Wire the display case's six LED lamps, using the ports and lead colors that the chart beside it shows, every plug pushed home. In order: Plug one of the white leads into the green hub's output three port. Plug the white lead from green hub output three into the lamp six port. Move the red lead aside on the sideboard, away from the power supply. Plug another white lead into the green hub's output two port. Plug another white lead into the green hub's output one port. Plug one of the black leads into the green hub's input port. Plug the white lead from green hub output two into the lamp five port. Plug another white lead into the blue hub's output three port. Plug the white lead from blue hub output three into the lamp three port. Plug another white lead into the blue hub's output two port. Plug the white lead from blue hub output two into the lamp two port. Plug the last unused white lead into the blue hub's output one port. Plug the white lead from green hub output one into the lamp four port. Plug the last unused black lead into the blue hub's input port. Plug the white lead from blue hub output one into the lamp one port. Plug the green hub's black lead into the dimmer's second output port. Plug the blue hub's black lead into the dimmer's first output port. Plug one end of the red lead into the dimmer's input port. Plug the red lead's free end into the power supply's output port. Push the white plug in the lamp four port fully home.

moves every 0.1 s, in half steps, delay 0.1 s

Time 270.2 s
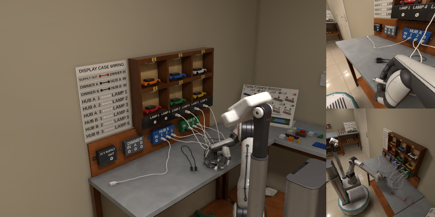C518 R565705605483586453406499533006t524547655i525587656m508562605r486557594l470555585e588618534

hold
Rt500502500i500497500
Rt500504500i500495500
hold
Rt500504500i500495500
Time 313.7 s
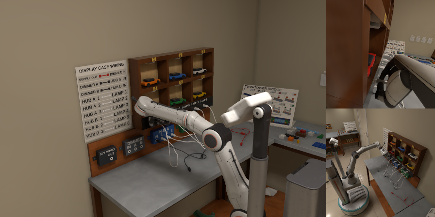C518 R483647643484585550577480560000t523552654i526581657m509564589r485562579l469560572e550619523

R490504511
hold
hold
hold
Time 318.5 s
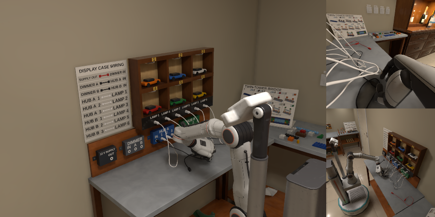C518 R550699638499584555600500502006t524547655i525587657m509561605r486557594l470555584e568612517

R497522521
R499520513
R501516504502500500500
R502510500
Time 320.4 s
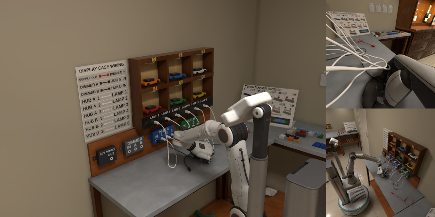C518 R549704642499584555600500503002t525550655i525585657m509561605r486557594l470555584e566614521

Rt500503500i501495500
Rt500500499i500498499
Rt501503498i501496497m500500497r500501497l500501498
Rt501506497i501493496m500500495r500500496l501501496
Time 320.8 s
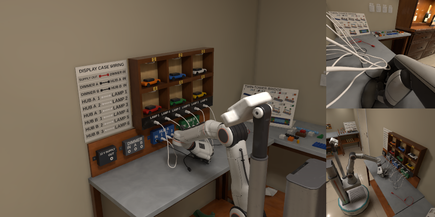C518 R549704642499584555600500503000t525551654i526583657m509561605r486557593l470556584e566614521

Rt501505499i501494498r500500496
Rt500502499i500497499m500500495r500500496l501501496
Rt500502500m500500496r500500496l500501497
Rm500500496r500501496l500501497
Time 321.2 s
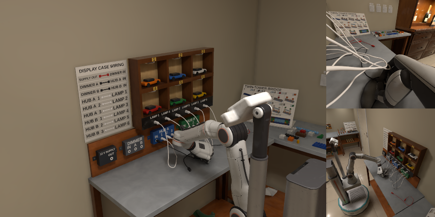C518 R549705642499584555600500503000t525551654i526582656m509562598r486557588l470557579e566614521

Rt500503499m500501496r500501497l500501497
R501498498i501496499r500501497
R503486497t501506497i501493497m500501497r500501497l500501498
R505470495t501505498i501494498m500501497r500501497l500501497
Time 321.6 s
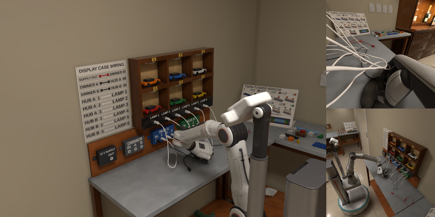C518 R549704642499584555600500503000t524551654i526581657m509563594r486558584l469558576e566613520

R521468478500504500500i501495498m500501496r499501497
R541480459500506500500r499501497l500501498
R553492448500506500500i501495497r499502498
R552498446500506500500t501506498i501494497m500500499
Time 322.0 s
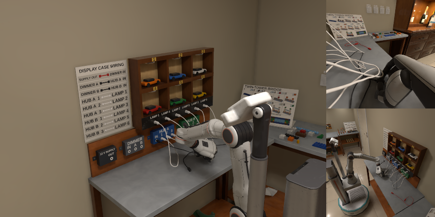C518 R557699635500584555600500500000t524552654i526581657m509564590r485559580l469560573e571611512

R544508454498508500500t501507497i501493496r500502499l501500499
R535516465t501508497i501492496
R520522481t502509496i502491495
R507522494t502510496i502490495
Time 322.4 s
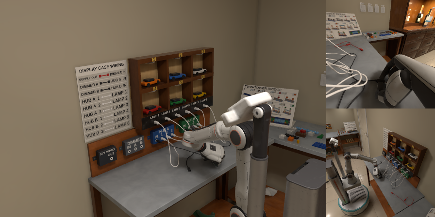C518 R564702627501584555600500497000t524552654i526581656m509564589r486561580l469560572e575610506

R500516500t502509497i502491496
R498506500500502500500t502505498i501494497m500501499r500501499
Rt501503499i500496498
hold
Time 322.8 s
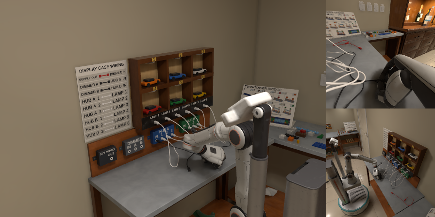C518 R564704627502584555600500496000t524552654i526581657m509564589r486561579l469560572e574610507

hold
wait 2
Rt501503499i501497498
Rt500501500i500499500
Rt500499500i500501500
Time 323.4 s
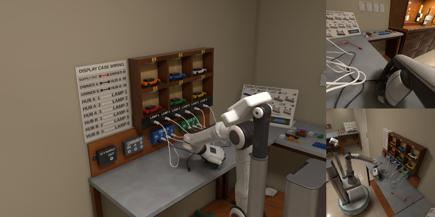C518 R564704627502584554600500496000t524552654i526582657m509565589r486562579l469560572e574610508

Rt500498500i500501500
Rt500498500i500502500
Rt500497500i499502500
Rt500497500i499503500
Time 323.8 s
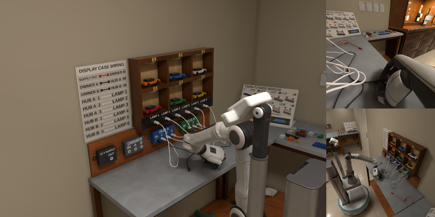C518 R564704627502584554600500496003t523549654i526584657m509565589r486562579l469560572e574610507

hold
Rm500499503r500499502l500499502
Rt501500500m500498509r500500505
Rm500497510r500497508l501497507
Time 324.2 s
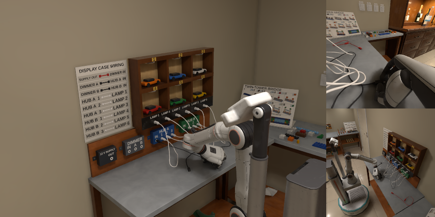C518 R564704627502584554600500496007t523547654i525586657m509564590r486561580l469559573e574610508

Rm500499508
R501496498m500500503r500497504l501498505
R502484500r500499502
R501472496m500500502r500500503l500500502
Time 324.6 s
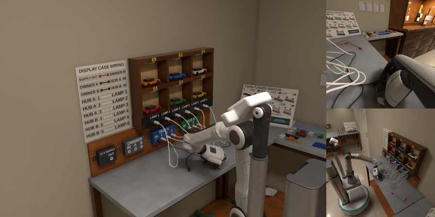C518 R564704627502584554600500496006t524547654i525586657m509562599r486558588l470556579e575610507

R499470480t500500501m500500503r500500503l500500502
R498472466r500500503l500500502
R498474459i500500499m500500503r500500503l501500502
R499478463m500500503r500499502l501500502
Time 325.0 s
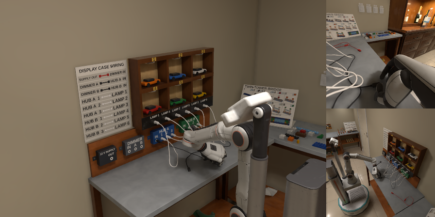C518 R564698622502584555600500496006t524547655i525586657m509562602r486558591l469556582e578609500

R501486477m500500503r500499502l501500502
hold
hold
hold
